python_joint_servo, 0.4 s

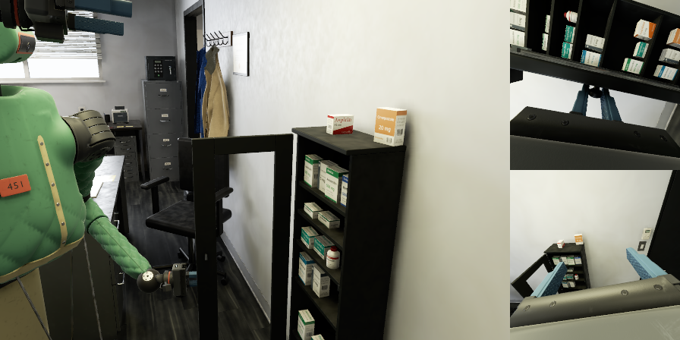R joints 76 37 -23 134 -111 74 28, 566 -86 1649, 64 76 -11, 77 -62 16, 110. L joints -53 23 2 120 83 47 34, 316 496 800, 85 52 0, 0 0 -100, 22. Torso joints 814. Camera 1036 -561 1591, -42 86 -28, 90 44 1
right.servo_j([1.331, 0.649, -0.402, 2.344, -1.936, 1.298, 0.492])
right.gripper.move(0.110)
left.servo_j([-0.919, 0.409, 0.039, 2.095, 1.446, 0.823, 0.590])
left.gripper.move(0.022)
torso.move(0.814)

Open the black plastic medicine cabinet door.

left.servo_j([-0.924, 0.410, 0.045, 2.093, 1.449, 0.824, 0.592])
left.gripper.move(0.013)
